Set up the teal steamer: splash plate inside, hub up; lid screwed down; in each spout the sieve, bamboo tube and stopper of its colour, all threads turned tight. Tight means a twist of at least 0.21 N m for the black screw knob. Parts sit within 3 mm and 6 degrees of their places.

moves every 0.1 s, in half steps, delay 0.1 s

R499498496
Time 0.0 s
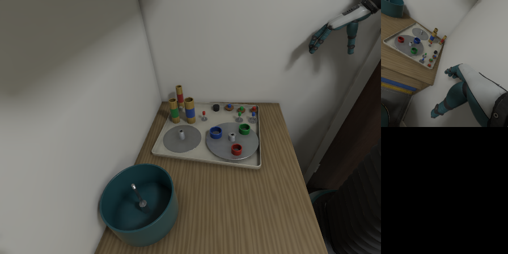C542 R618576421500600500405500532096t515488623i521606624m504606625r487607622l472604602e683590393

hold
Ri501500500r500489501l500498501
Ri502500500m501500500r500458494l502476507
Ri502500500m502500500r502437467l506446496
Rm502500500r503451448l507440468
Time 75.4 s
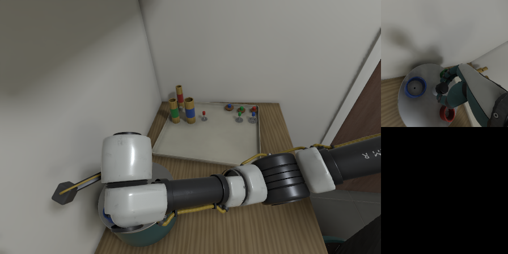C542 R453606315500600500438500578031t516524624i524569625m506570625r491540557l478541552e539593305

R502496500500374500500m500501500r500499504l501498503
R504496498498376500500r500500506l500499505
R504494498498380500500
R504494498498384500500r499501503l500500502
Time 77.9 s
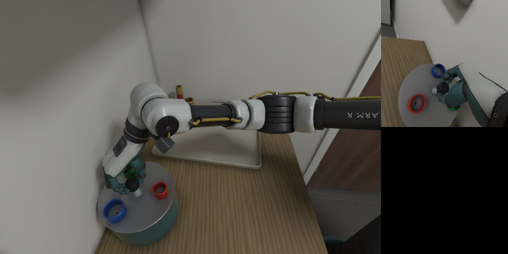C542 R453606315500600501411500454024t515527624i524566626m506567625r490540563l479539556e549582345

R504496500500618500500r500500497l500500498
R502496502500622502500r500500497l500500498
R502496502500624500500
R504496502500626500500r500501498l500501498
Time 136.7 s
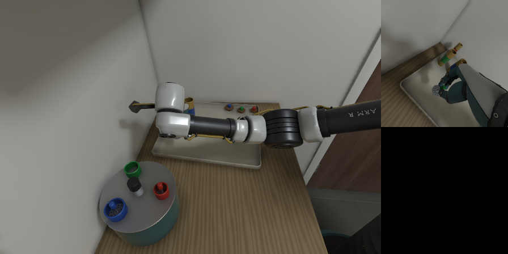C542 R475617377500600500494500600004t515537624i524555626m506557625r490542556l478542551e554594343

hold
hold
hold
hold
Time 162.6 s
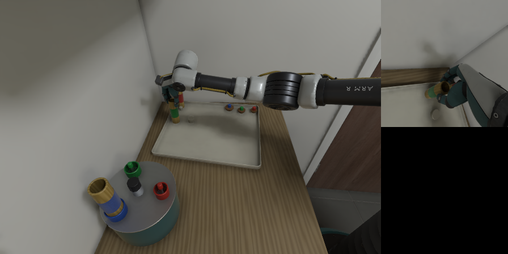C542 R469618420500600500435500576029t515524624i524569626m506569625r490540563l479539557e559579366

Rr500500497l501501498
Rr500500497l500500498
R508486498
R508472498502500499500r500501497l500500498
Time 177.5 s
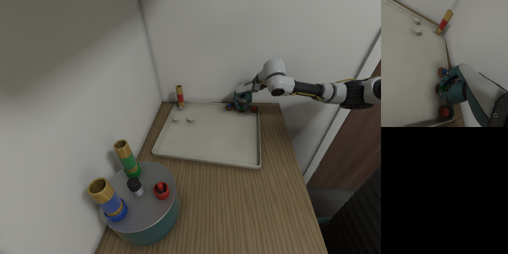C542 R547637429500600499423500564008t516535624i523557625m506559625r490540563l479539557e643610398

R503474497t500507498i500496499r500500497l500500498
R500458497503498500500m500496499r500500497l500500498
R494448495501496501500l500500498
R481444491500492500500
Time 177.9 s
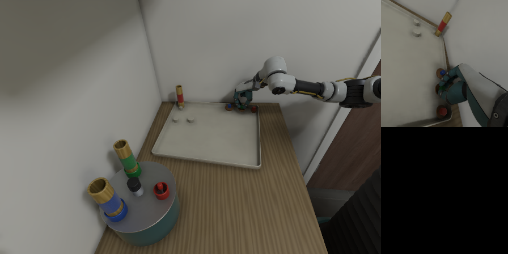C542 R547634429500600500423500564008t516535624i524557625m506559625r490540560l479539554e642609400

R467440486500486500500i499497499r500501498l500501498
R451442480500482500500
R442444478500482500500
R445452478500484500500m499495498r499501499l500501499
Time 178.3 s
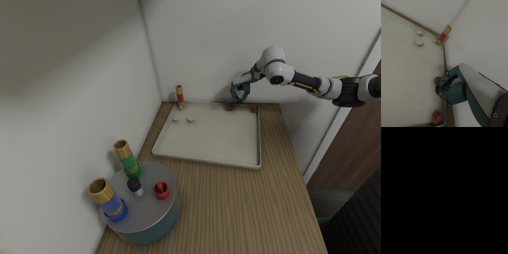C542 R541624427500600500418500558008t516535624i524557625m507559625r491540557l479540552e634608399

R457462483500488500500
R474476487501492501500
Rm500496498r500502500
hold
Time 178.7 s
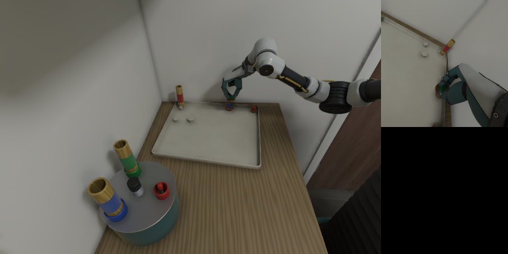C542 R532617424500600500414500550007t516535624i524557625m506558625r490541556l478541551e621608393

R503496500500500500500
hold
B500500501
B500499508
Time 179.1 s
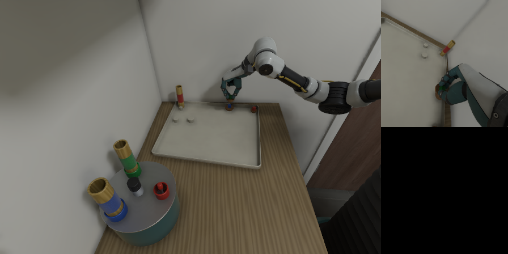C542 R532617424500600501413500550007t516535624i524557625m506558625r490543556l478541551e621608393

B501496522
Rt500508498m500495498r500500499 B502493538
B504490552
R499498499 B504488563
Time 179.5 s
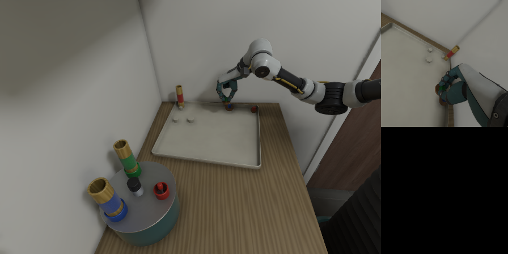C542 R525617418500600501411499545007t516535624i524557625m506558625r490543556l478541551e615608392

B505487571
B505487575
Rt500509497i499496499 B505487574
B504488569
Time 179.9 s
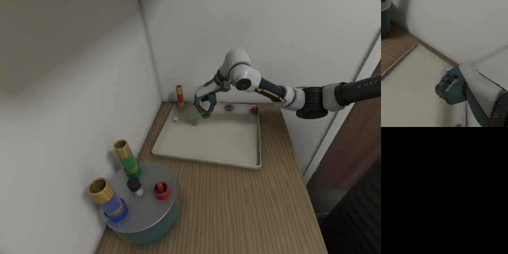C542 R501617395500600500404500527007t516535624i524557625m506558625r490543556l478541551e595608387

Rm500494498 B504489561
B503491551
B502493537
B501496521
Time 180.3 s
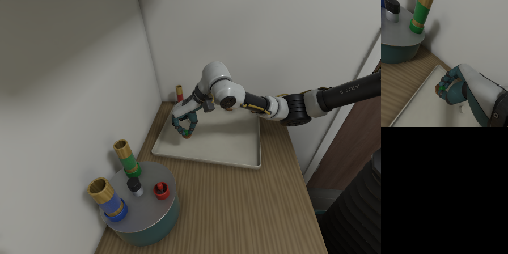C542 R484617370500600500400500509007t516535624i524557625m506558625r490543556l478541551e578608379

hold
Rm500494497
hold
Rt499510497
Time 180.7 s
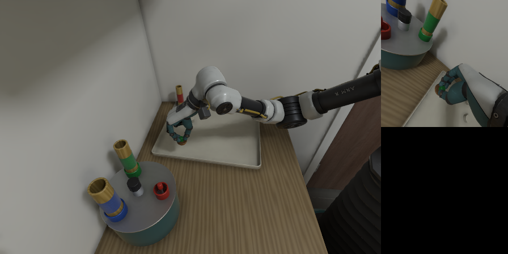C542 R481617365500600500400500505007t516535624i524556625m506558625r490543556l478541551e575608377

Rm499494497
hold
hold
hold
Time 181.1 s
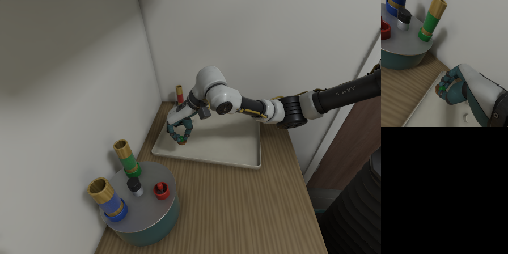C542 R481617365500600500400500505007t515535624i524556625m506558625r490543556l478541551e575608377

R496482491
R487466484
R473442470500498500500
R463426461
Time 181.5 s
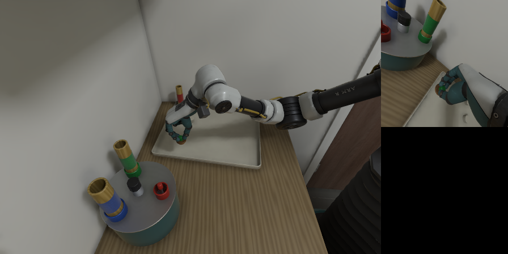C542 R480615364500600500400500506007t515535624i524556625m506558625r490543556l478541551e573607375

R454408449500496500500
R448400443
R444396438501496502500
R443400436501496502500
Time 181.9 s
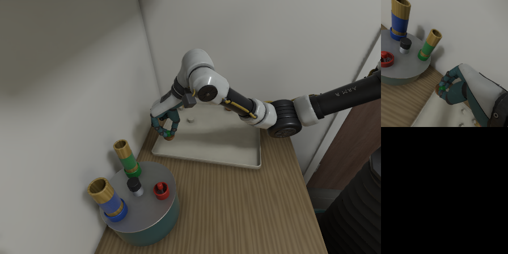C542 R472600355500600500400500504007t515535624i524556625m506558625r490543556l478541551e559599359

R440404435500496500500
R437410432500496500500
R435426433
R440444435501498502500
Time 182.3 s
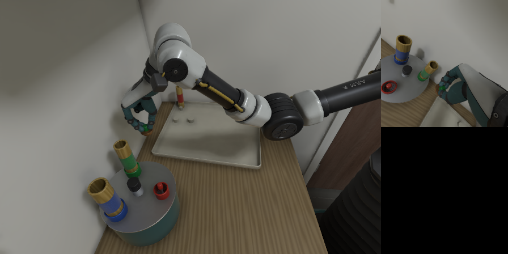C542 R460582343501600500400501501007t515535624i524556625m506558625r490543556l478541551e548580342

R451466446
R462482457501498502500
R476504473
R488516485
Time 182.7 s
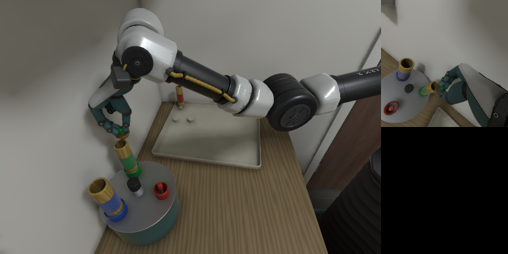C542 R449575333501600500400501500007t515535624i524556625m506558625r490543556l478541551e544562332

hold
R502506499
R504496499499500503500
hold
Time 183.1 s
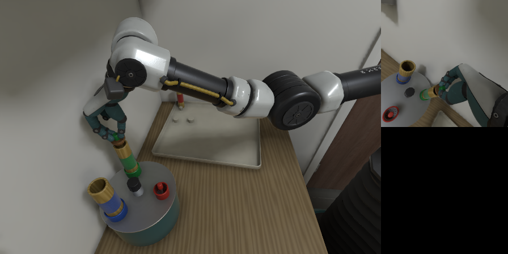C542 R447578331500600500400500499007t515535624i524556625m506558625r490543556l478541551e544561331

hold
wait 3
R506498500
hold
hold
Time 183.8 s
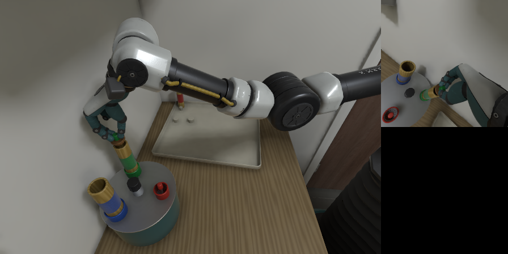C542 R447578331499600500400499499007t515535624i524556625m506558625r490543556l478541551e545562331

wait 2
R504498499
R504504499
R504512499
R504514499
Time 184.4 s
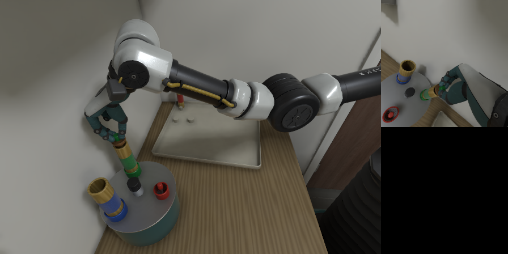C542 R448579331499600500400499499007t515535624i524556625m506558625r490543556l478541551e545563331

R504514499
R504514499
R504518499
R504518499
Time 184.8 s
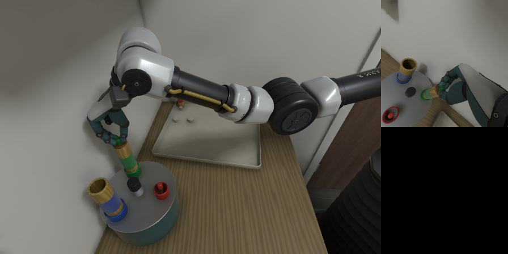C542 R448581331499600500400499499007t515535624i524556625m506558625r490543556l478541551e545565331

R504520499
R502520499
R502520499
R502520499500500496500
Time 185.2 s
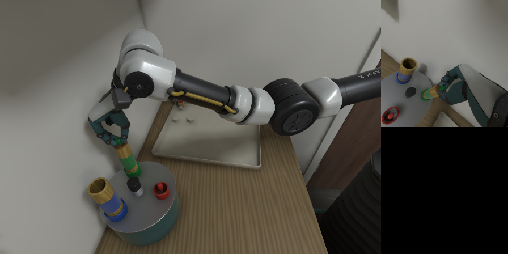C542 R448582331498600500400498499007t515535624i523556625m506558624r490543556l478541551e545566332

hold
hold
hold
R504508499
R504498499t500507498i499497499m500495498
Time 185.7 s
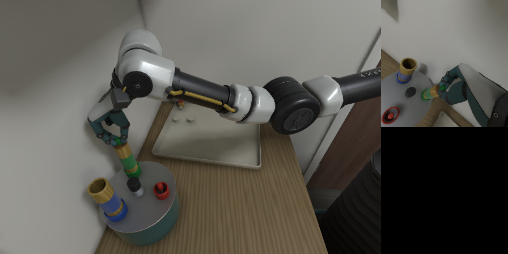C542 R448582331499600500400499499007t515535624i523556625m506558624r490543556l478541551e545565332

R504494499t500502500i500499500m500498500
R504494499t500499500i500501500m500501500
R506494498t500497500i500503500m500503500
R506492498t500496500i500505500m500505500
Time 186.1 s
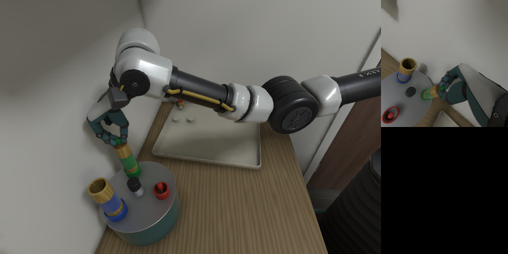C542 R447582331500600500400500499008t515534624i524556625m506558625r490543556l478541551e545564331

R506480498t500493500i500510500m500508500r500498504l500500503
R504470500i500508500r500499504l500499503
R508468514t500490500i500512500m500510500r500498507l501498506
R512476532503502501500l500499503
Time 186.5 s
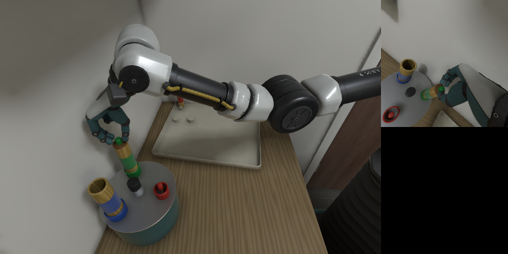C542 R447579331500600500400500499023t515527624i524566625m506566625r490541559l478541553e545563331

R515486550r500500503
R517496555504502500500r500500502l500500502
R518504562504502499500r500500502
R520510567504502499500
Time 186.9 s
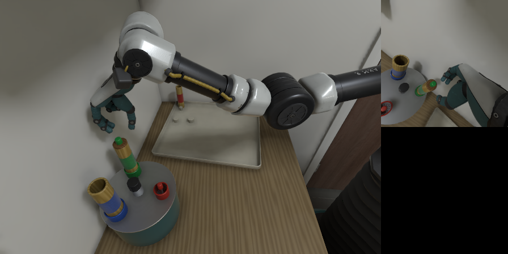C542 R449577339500600501400500500038t515520624i524574625m506573625r490541564l478540557e544565335

R524514583506504500500r500500501l500500501
R528520599506504500500
R530524611506506500500l501500501
R531526619506506500500
